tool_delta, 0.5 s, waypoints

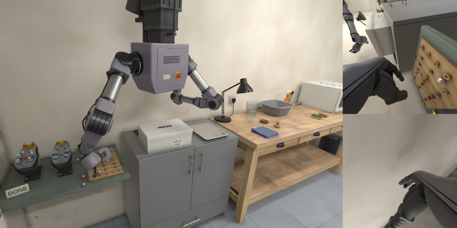R 71 246 1612, 50 -68 53, -87 -41 28, 96, tips 15 -12 123, 26 105 124, 5 106 125, -16 106 122, -40 102 103. L -417 682 1056, -56 45 69, -76 5 -65, 13, tips 15 -27 125, 22 -66 126, 5 -43 74, -11 -40 66, -27 -37 59. Base. Camera 813, 1 34 94, 100 -3 0

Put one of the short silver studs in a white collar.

R500500500 L528515507487509474501t501500500i500500500m500500500r500500500l500500499 B500500500
